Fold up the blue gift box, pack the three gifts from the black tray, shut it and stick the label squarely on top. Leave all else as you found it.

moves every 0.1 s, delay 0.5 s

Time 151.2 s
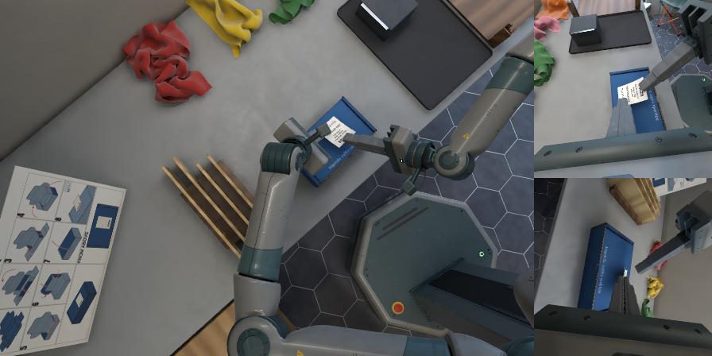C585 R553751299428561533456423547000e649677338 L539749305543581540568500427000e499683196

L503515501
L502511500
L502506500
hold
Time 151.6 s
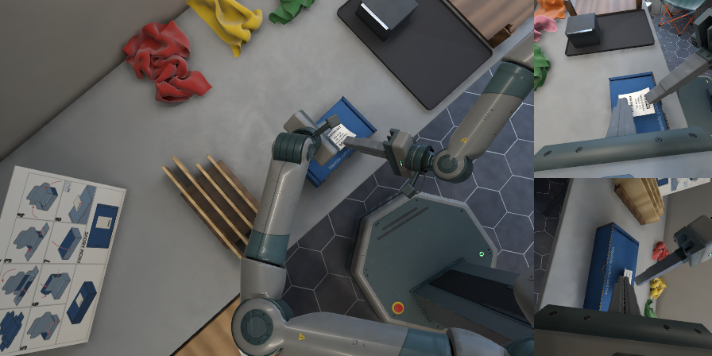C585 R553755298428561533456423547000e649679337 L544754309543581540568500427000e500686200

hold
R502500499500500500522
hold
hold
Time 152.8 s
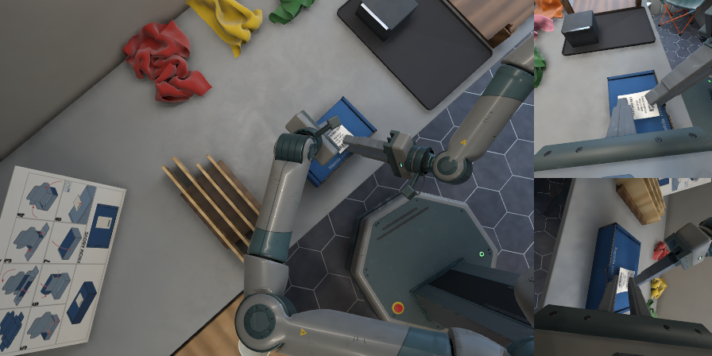C585 R554756297428561533457423547022e649680337 L545758310543580540567501426000e501689201

R529486498 L509496493
R530486504 L513495488e498495494
R530486508 L516496485
R526488510 L515499485
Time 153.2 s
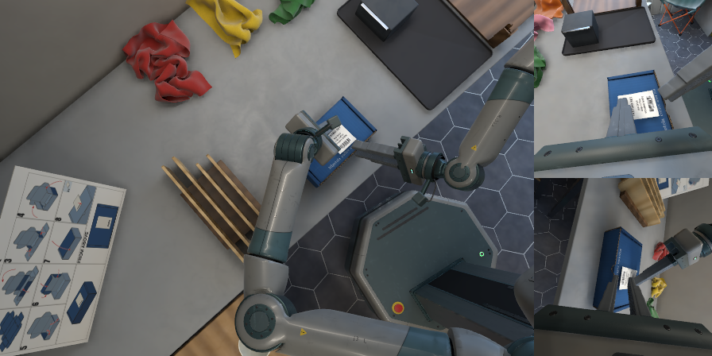C585 R560753293428561533457423547022e650681337 L545758310543581540567501426000e501689201

R517492507 L511506489
L506509494
L503508497
L503504497
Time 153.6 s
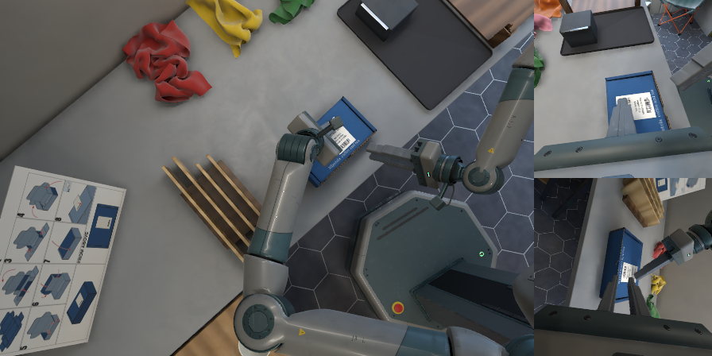C585 R569750291428561533457423547022e653679340 L546758309543581540567500426000e501688200

L506499494
L510496490
L516495484
L517498482
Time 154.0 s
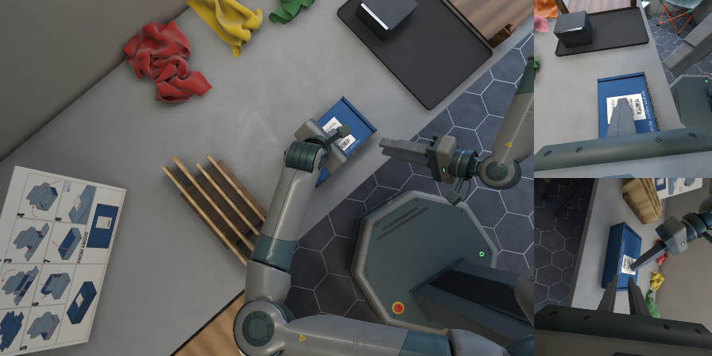C585 R575747293428561533457423547022e658677343 L550758305543581541568501426000e501688197

L514504486
L509509491
hold
hold
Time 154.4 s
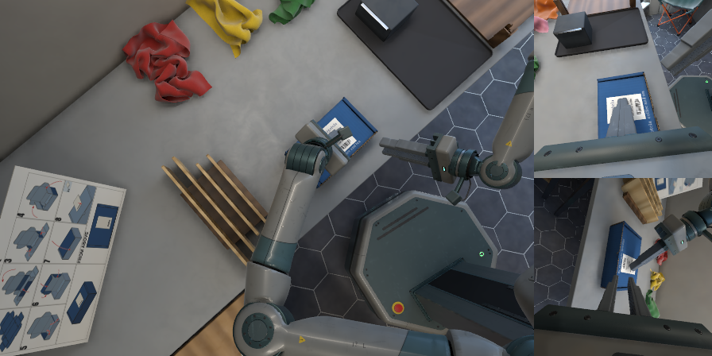C585 R575747294428561533457423547022e658677343 L551758304543581540567501426000e500688196

L503506498499500500500
hold
hold
hold
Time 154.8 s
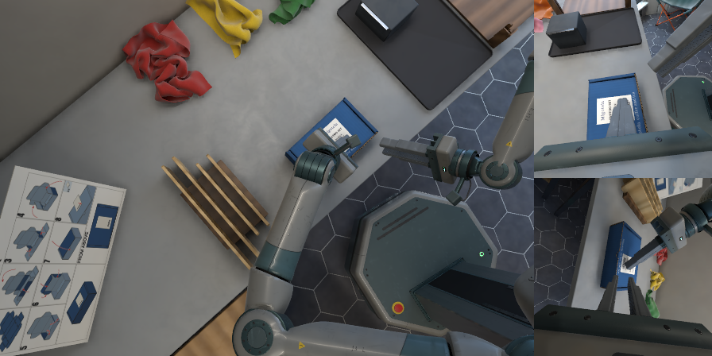C585 R575747293428561533457423547022e658677343 L555759300543581541568501426000e500688193

hold
hold
R501499501
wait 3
R502499501 L500494495
R504498502500500500505 L496482490498500501511
R509494506 L484474478496500503500
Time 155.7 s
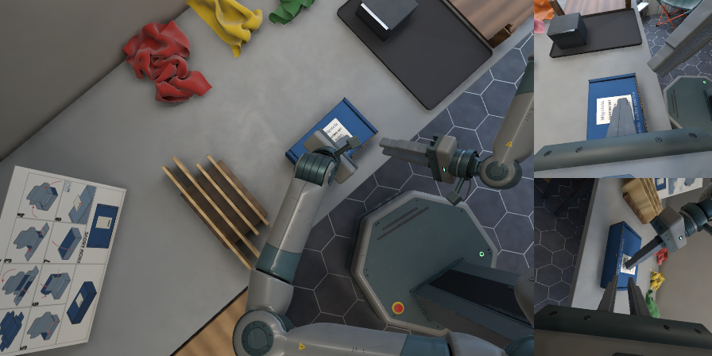C585 R575747294428561533457423547022e658677343 L555759300543580541568501427000e500688193

R514490510500500500509e515487510 L472470466496500505511
R518487514e521484513 L463473454495500506500
R520486516500500500504e524482514 L459477448494500506510
R520486518e526484513 L457478447494500506500
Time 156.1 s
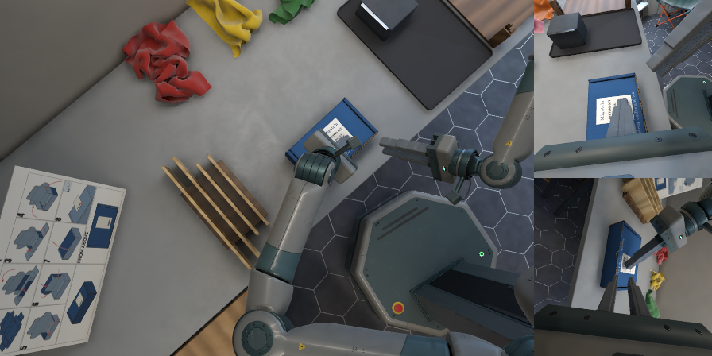C585 R575747294428561533457423547022e659677343 L555759299543581540568501426000e500688193

R521486518500500500505e527482513 L456478446494500506510
R521486518 L456478446494500506500
R520486516 L458478449494500506500
R515489512 L470484462495501504500
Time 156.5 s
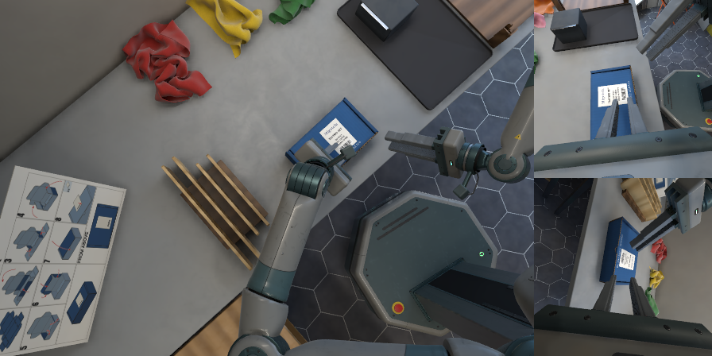C585 R579744297428561533457423547035e662674345 L546750289539584537568501427031e498681185

hold
L494496491
hold
hold
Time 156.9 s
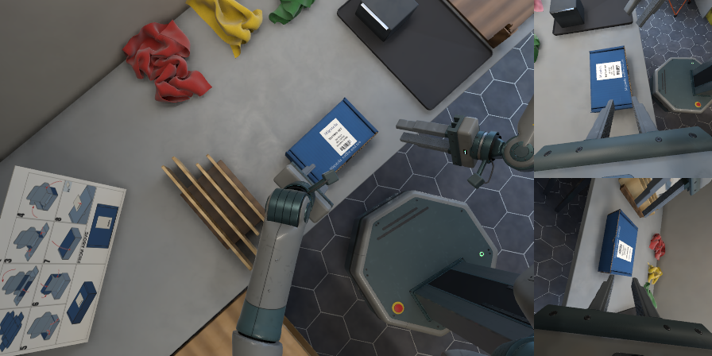C585 R585740303428561533456423547040e670669349 L532744273533589532568501427040e498672169

hold
hold
hold
hold
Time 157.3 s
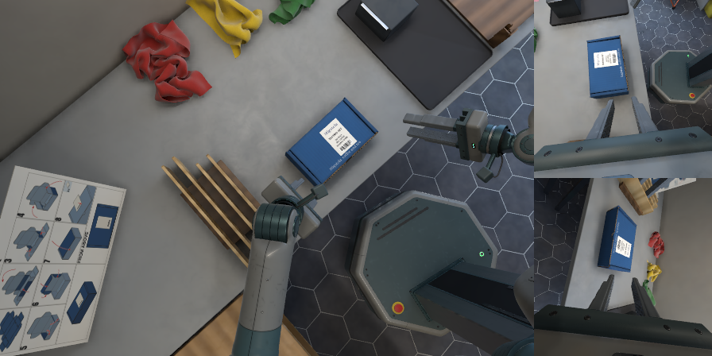C585 R588738305428561533456423547040e676666351 L525741265531591529567500426040e499668162

L501499499
hold
hold
hold
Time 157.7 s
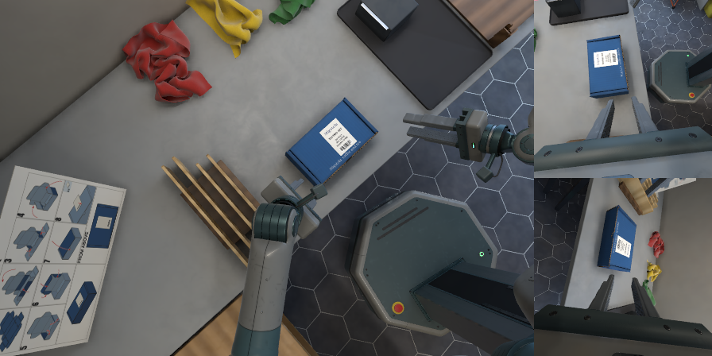C585 R588738305428561533456423547040e676666351 L525741265531591529567500426040e499668161

hold
hold
hold
hold
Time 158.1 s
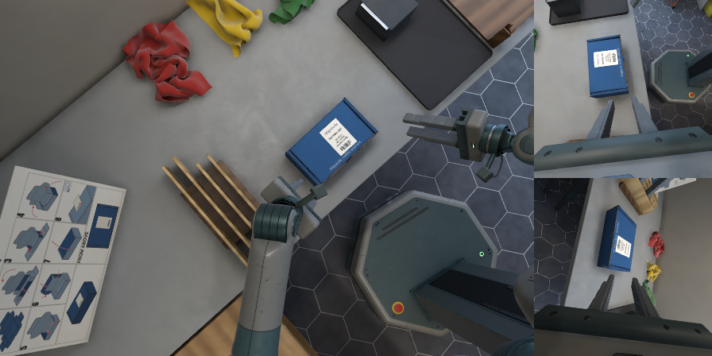C585 R588738305428561533456423547040e676666351 L525741265531591529567500426040e499668161

done
